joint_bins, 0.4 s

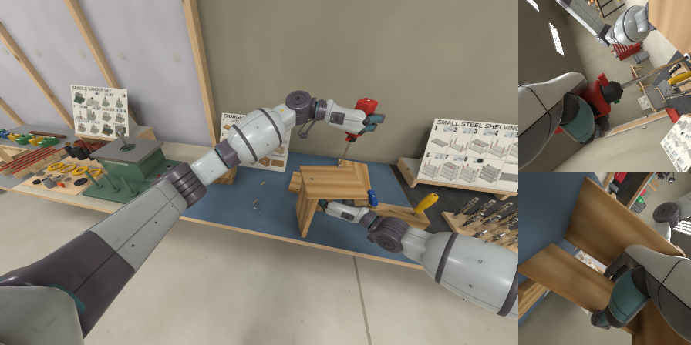R joints 78 61 -86 106 57 21 -84, 747 -150 924, 96 27 1, -27 96 -1, 73, tips 21 10 153, 29 104 155, 5 104 155. L joints 87 16 -52 80 -49 51 34, 795 -231 1210, 49 -87 -5, 86 50 -13, 0, tips 14 -57 141, 27 -38 131, 8 -44 98. Torso joints 473. Base. Head 13 41. Camera 203 19 1442, 74 17 -66, 22 -98 0

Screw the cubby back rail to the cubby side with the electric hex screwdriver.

128 128 128 128 128 128 128 126 128 128 128 128 128 128 128 128 128 127 128 128 127 128 128 127 0 128 128 128 128 128 128 128 128 128 128 128 128 128 128 128
